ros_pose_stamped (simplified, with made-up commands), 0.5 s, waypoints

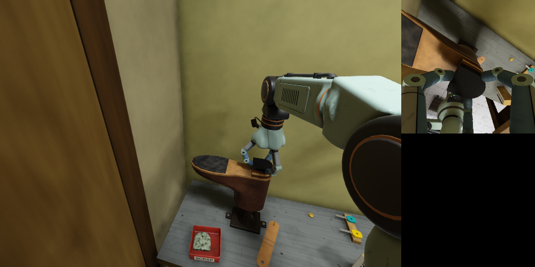R 489 -77 288, 1 0 -100, -42 -91 -1, 51, tips 0 -34 138, 30 16 134, -29 16 134. Base. Head -9 29. Camera 62 196 668, 86 -14 -49, -16 -99 0
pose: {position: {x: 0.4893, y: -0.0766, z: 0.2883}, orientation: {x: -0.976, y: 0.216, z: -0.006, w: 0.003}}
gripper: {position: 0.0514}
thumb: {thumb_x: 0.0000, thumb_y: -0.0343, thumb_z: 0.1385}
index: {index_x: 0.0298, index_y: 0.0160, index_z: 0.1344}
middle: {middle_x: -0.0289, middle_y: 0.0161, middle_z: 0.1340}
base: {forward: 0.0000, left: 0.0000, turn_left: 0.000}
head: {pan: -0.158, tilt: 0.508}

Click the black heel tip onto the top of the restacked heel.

pose: {position: {x: 0.4901, y: -0.0761, z: 0.2850}, orientation: {x: -0.976, y: 0.215, z: 0.001, w: 0.004}}
gripper: {position: 0.0367}
thumb: {thumb_x: 0.0000, thumb_y: -0.0140, thumb_z: 0.1312}
index: {index_x: 0.0037, index_y: 0.0025, index_z: 0.1231}
middle: {middle_x: -0.0040, middle_y: 0.0025, middle_z: 0.1221}
